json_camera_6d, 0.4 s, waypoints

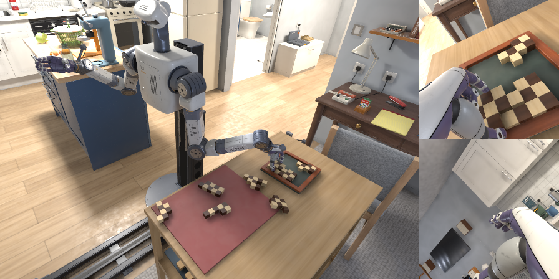R -693 -333 1098, 31 45 -84, -88 -19 -43, 96, tips 15 -12 123, 21 106 124, 4 106 125, -13 107 122, -28 104 102. L 344 132 1259, 14 89 44, -70 41 -59, 42, tips 15 -8 124, 15 -85 125, 7 -45 63, -11 -43 56, -22 -42 51. Base. Camera 883, 5 -80 -60
{"right": {"position": [-0.693, -0.333, 1.098], "rotation": [0.358, -0.869, -0.341, -0.881, -0.194, -0.430], "gripper": 0.096, "thumb": [0.015, -0.012, 0.123], "index": [0.021, 0.106, 0.124], "middle": [0.004, 0.106, 0.125], "ring": [-0.013, 0.107, 0.122], "little": [-0.028, 0.104, 0.102]}, "left": {"position": [0.344, 0.132, 1.259], "rotation": [0.701, 0.223, -0.678, -0.699, 0.406, -0.589], "gripper": 0.042, "thumb": [0.015, -0.008, 0.124], "index": [0.015, -0.085, 0.125], "middle": [0.007, -0.045, 0.063], "ring": [-0.011, -0.043, 0.056], "little": [-0.022, -0.042, 0.051]}, "base": [0.000, 0.000, 0.000]}

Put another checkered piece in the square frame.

{"right": {"position": [-0.693, -0.333, 1.098], "rotation": [0.358, -0.869, -0.341, -0.881, -0.195, -0.431], "gripper": 0.096, "thumb": [0.015, -0.012, 0.123], "index": [0.021, 0.106, 0.124], "middle": [0.004, 0.106, 0.125], "ring": [-0.013, 0.107, 0.122], "little": [-0.028, 0.104, 0.102]}, "left": {"position": [0.342, 0.134, 1.261], "rotation": [0.701, 0.223, -0.677, -0.698, 0.407, -0.589], "gripper": 0.027, "thumb": [0.017, -0.028, 0.122], "index": [0.017, -0.064, 0.123], "middle": [0.006, -0.045, 0.063], "ring": [-0.010, -0.043, 0.056], "little": [-0.022, -0.042, 0.051]}, "base": [0.000, 0.000, 0.000]}
